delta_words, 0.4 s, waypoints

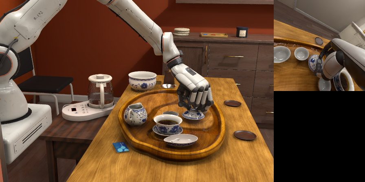R 227 453 1179, 0 100 1, 82 0 -57, 11, tips 24 42 155, 25 85 157, 9 64 89, -14 60 80, -31 60 73. Camera 517, 0 30 95, 100 -1 0

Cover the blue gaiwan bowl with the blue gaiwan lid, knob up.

R left 13 up 55 near 16 tipaway 0 close 11t501504499i501497499m500499504r500500503l501498503
